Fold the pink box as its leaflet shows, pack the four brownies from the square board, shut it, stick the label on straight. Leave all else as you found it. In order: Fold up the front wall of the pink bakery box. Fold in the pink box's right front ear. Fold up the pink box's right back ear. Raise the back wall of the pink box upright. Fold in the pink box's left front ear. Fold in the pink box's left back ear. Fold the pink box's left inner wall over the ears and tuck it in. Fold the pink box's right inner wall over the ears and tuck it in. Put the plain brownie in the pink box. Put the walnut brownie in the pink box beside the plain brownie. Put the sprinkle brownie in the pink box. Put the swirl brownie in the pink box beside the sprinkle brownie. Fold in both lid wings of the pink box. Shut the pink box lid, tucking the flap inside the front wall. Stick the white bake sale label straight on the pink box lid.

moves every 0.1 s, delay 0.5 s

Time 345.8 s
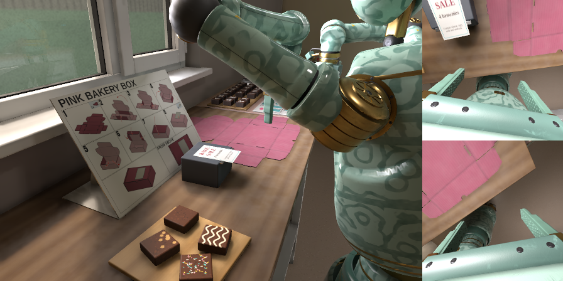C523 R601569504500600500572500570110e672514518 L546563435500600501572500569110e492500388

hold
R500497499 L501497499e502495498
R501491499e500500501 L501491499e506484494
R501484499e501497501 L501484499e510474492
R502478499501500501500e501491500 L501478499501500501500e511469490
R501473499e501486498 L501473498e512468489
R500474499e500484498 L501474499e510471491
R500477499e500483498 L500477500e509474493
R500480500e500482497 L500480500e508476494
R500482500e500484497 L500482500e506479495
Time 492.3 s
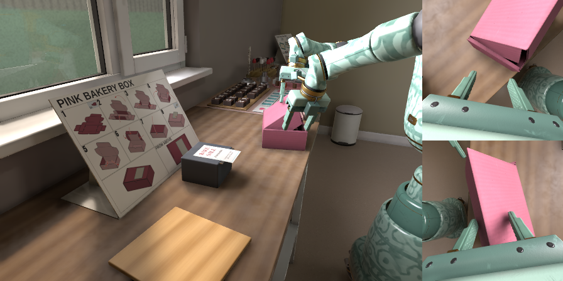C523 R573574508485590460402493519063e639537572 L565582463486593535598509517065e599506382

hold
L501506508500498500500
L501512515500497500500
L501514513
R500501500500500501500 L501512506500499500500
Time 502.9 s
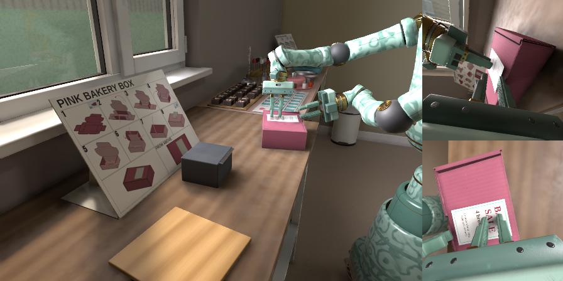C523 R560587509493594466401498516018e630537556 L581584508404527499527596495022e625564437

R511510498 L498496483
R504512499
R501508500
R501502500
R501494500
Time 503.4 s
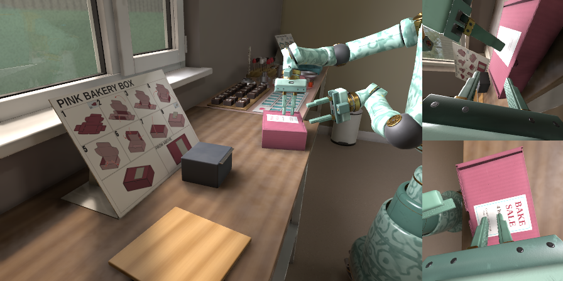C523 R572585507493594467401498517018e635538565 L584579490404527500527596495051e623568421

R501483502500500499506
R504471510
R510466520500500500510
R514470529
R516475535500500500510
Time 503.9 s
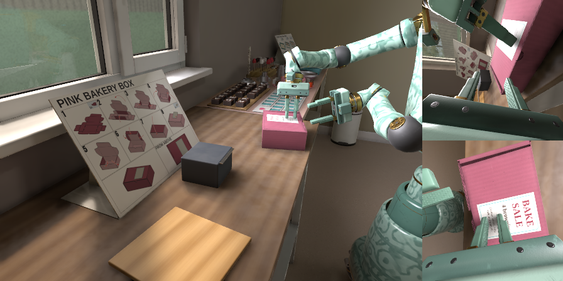C523 R574588506493594466401499516019e637540566 L583578487404527499527596495051e623569417

R518477538
R518478537500500499505
R514482530
R510487521
R505493511
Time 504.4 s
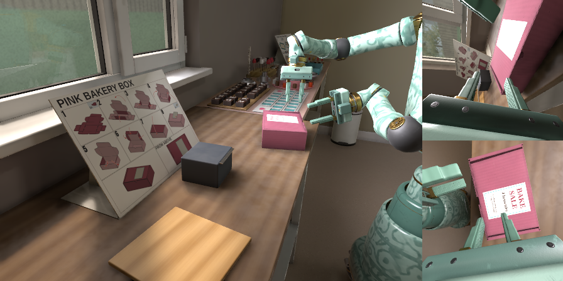C523 R578573516493594466401499517045e639533575 L583578487404527499527596495051e623569417

hold
hold
R501500500
L500498498500500500503
L501493490
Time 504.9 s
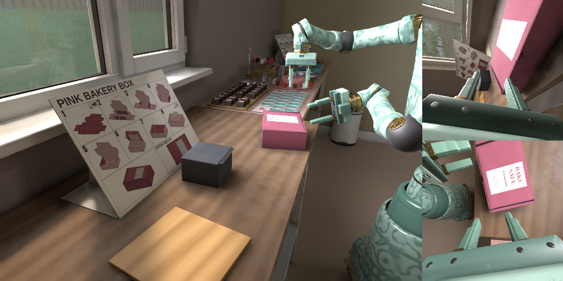C523 R586564532493594466401499517050e649527587 L583578487404527499527596495051e623569417

L501487479500500500504
L501480467e497498471
L501475460500499501503
L501478464
L501483473
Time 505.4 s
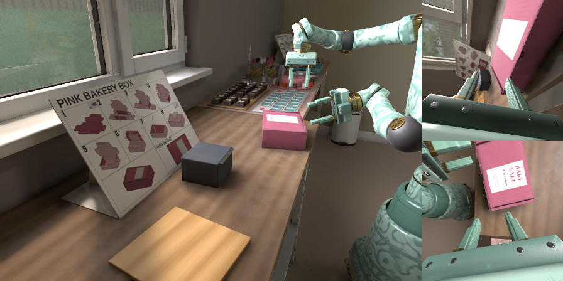C523 R586564532494594466401499517050e650526588 L583578487404527499527596495054e623569416

L501491486
L500497495
L500499499500500500500
hold
hold
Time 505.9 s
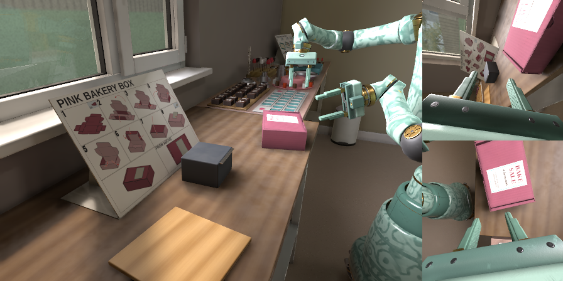C523 R586564532494594466401499517050e650526588 L584568470404527499527596495061e623568402

hold
hold
hold
hold
hold
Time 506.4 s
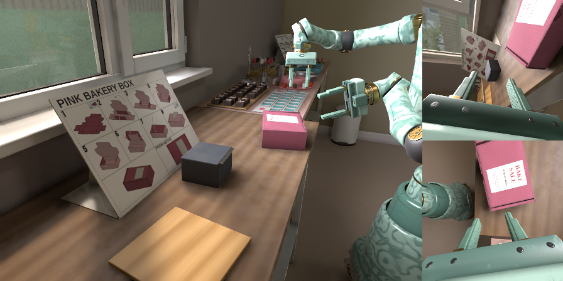C523 R586564532494594466401499517050e650526588 L584566466404527499527596495061e623568398

hold
hold
hold
hold
hold
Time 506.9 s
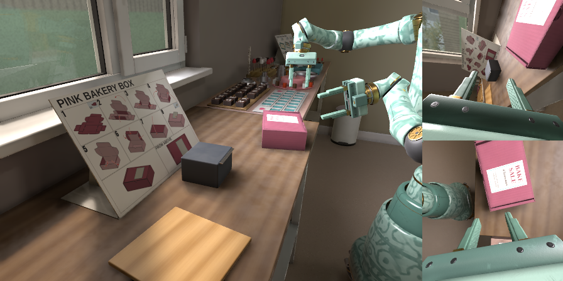C523 R586564532494594466401499517050e650526588 L584566466404527499527596495061e623568398

done
